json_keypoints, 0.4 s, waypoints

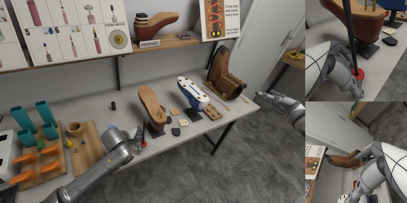R 395 -526 353, 99 4 -12, -1 -93 -37, 104, tips 9 -10 133, 25 112 135, 7 113 135, -11 113 131. L 577 -86 17, -25 -42 -88, -87 49 1, 20, tips 15 -21 121, 18 -68 124, 7 -47 73, -11 -45 65. Base. Camera 176 118 713, 64 -37 -67, -44 -89 7
{"right": {"points": [275.5, -531.3, 366.7, 394.9, -469.0, 375.4, 394.1, -584.0, 329.7], "thumb": [8.8, -10.0, 133.1], "index": [24.9, 112.2, 134.9], "middle": [6.5, 112.7, 135.3], "ring": [-11.4, 113.1, 131.3]}, "left": {"points": [606.7, -35.7, 122.0, 559.5, -75.7, 17.3, 594.6, -95.6, 16.8], "thumb": [14.9, -21.2, 121.5], "index": [18.1, -68.1, 123.5], "middle": [6.6, -47.4, 72.5], "ring": [-10.9, -45.1, 65.0]}, "base": [0.0, 0.0, 0.000]}

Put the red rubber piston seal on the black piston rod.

{"right": {"points": [275.8, -530.6, 366.8, 395.2, -468.4, 375.5, 394.5, -583.4, 330.0]}, "left": {"points": [608.4, -35.3, 120.1, 557.6, -74.3, 16.1, 596.9, -96.5, 15.1], "thumb": [14.7, -17.8, 121.5], "index": [17.7, -71.6, 123.6], "middle": [6.7, -47.4, 72.2], "ring": [-10.9, -45.1, 64.2]}, "base": [-0.4, -0.6, 0.000]}
